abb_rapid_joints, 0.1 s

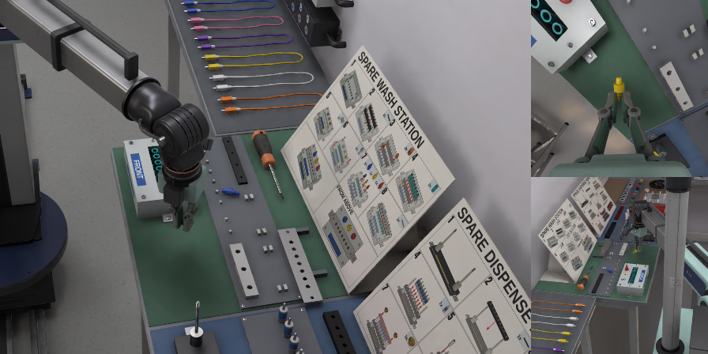R joints -31 88 171 171 4 -90 -115, 720 425 79, -7 5 -100, 56 83 0, 8. Torso joints 699. Base. Camera 1760 216 1137, -71 25 -66, 25 96 9
MoveAbsJ [-31.2,87.6,170.8,170.8,4.2,-89.5,-114.8], vmax, fine, tool0;
g_MoveTo 7.6;
Set_torso [698.8];
Set_base [0.0,0.0,0.0];

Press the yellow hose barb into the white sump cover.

MoveAbsJ [-35.4,89.9,153.3,153.3,-6.1,-87.7,-110.4], vmax, fine, tool0;
g_MoveTo 0.0;
Set_base [0.1,0.0,0.0];
